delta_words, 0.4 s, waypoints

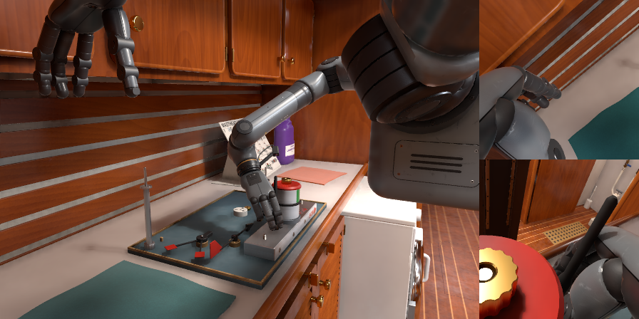R 87 324 821, 32 95 -2, 7 -4 -100, 21, tips 16 29 123, 25 66 124, 6 66 124, -13 40 60. L -181 -7 447, 0 100 1, 86 1 -50, 96, tips 17 13 122, 29 -106 123, 6 -107 125, -18 -107 121. Base. Camera 390, 0 20 98, 100 1 0

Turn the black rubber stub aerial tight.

R near 3 ccw 50 open 3t500500499i500501500m500502500r500500500 L down 1 near 1 tipaway 0 B500500500
